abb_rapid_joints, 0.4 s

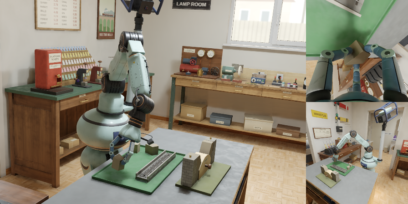R joints 29 39 97 -40 35 85, 447 -368 79, -4 -45 -89, 17 -88 43, 38, tips 0 -22 145, 26 13 146, -26 13 146. Torso joints 310. Base. Camera 1341 -1247 615, -63 75 -22, 76 65 6
MoveAbsJ [28.7,38.8,97.0,-40.1,35.3,84.7], vmax, fine, tool0;
g_MoveTo 37.8;
Set_thumb [0.0,-21.6,145.0];
Set_index [26.5,13.3,146.3];
Set_middle [-26.3,13.2,146.2];
Set_torso [310.4];
Set_base [0.0,0.0,0.0];

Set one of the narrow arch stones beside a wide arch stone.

MoveAbsJ [19.3,37.0,97.1,-41.6,46.6,65.5], vmax, fine, tool0;
g_MoveTo 22.9;
Set_thumb [0.0,-10.9,140.2];
Set_index [6.9,5.5,138.4];
Set_middle [-6.3,5.2,138.2];
Set_base [0.0,-0.2,0.0];
